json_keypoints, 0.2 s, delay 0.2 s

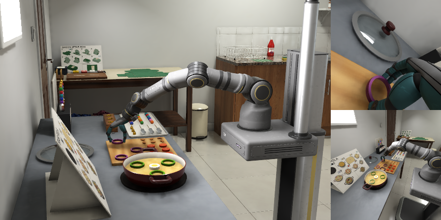R 624 -237 848, 0 0 -100, 94 -33 0, 48, tips 13 8 105, 18 69 105, 3 69 105. Base. Camera 782 1509 1424, -21 -95 -24, -98 21 0
{"arm": {"points": [623.7, -236.9, 967.7, 591.8, -226.0, 847.6, 656.0, -248.7, 847.8], "thumb": [12.7, 8.2, 104.6], "index": [18.1, 69.2, 105.1], "middle": [3.1, 68.6, 105.1]}, "base": [0.0, 0.0, 0.000]}

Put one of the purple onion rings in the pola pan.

{"arm": {"points": [603.5, -180.6, 1032.8, 577.7, -173.2, 912.9, 628.9, -187.5, 912.7], "thumb": [13.8, 19.4, 103.7], "index": [17.9, 62.3, 104.5], "middle": [3.1, 62.6, 104.1]}, "base": [-0.1, -0.1, 0.000]}
